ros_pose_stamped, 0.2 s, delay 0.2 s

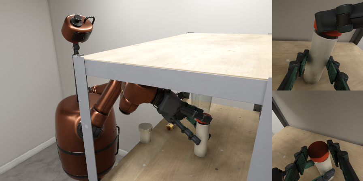R 449 -604 172, 89 -5 -46, -6 -100 0, 52. L 458 -599 74, 33 -89 -33, -94 -35 -1, 46. Camera 68 -1198 512, 21 92 -34, 97 -23 -2
right_pose: {position: {x: 0.4494, y: -0.6036, z: 0.1721}, orientation: {x: 0.854, y: -0.026, z: 0.520, w: 0.015}}
right_gripper: {position: 0.0520}
left_pose: {position: {x: 0.4576, y: -0.5986, z: 0.0739}, orientation: {x: 0.666, y: -0.467, z: 0.478, w: 0.330}}
left_gripper: {position: 0.0461}

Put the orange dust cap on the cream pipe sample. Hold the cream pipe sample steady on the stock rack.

right_pose: {position: {x: 0.4488, y: -0.6043, z: 0.1663}, orientation: {x: 0.854, y: -0.026, z: 0.519, w: 0.015}}
right_gripper: {position: 0.0432}
left_pose: {position: {x: 0.4576, y: -0.5986, z: 0.0740}, orientation: {x: 0.666, y: -0.468, z: 0.478, w: 0.330}}
left_gripper: {position: 0.0371}
